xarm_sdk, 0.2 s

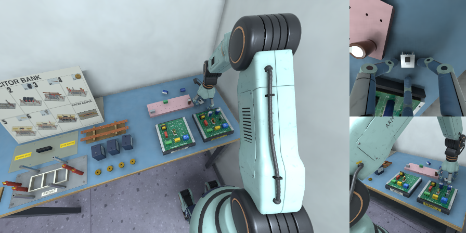R 497 -118 815, 0 0 -100, -13 -99 0, 48, tips 0 -32 147, 28 16 147, -28 16 147. Base. Camera 41 191 1489, 52 -15 -84, -28 -96 0
arm.set_servo_cartesian([496.9, -117.6, 814.8, 179.8, 0.1, -7.3])
arm.set_gripper_position(287)
arm.move_thumb(0.0, -32.0, 146.7)
arm.move_index(27.6, 15.8, 146.6)
arm.move_middle(-27.8, 16.3, 146.5)
base.move(0.0, 0.0, 0.0)

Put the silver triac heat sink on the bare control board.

arm.set_servo_cartesian([496.9, -117.5, 814.3, 179.8, 0.0, -7.3])
arm.set_gripper_position(270)
arm.move_thumb(0.0, -26.5, 146.7)
arm.move_index(23.2, 13.4, 146.6)
arm.move_middle(-22.8, 13.3, 146.5)
